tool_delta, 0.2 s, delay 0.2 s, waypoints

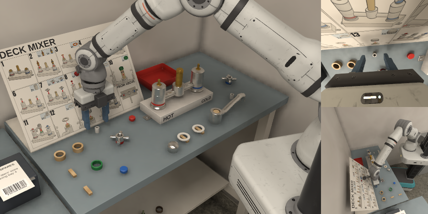R -168 682 905, 1 100 -1, 76 0 65, 55. Camera 725, 2 57 82, 100 -4 0

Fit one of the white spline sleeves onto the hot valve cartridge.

R500500515500500500475
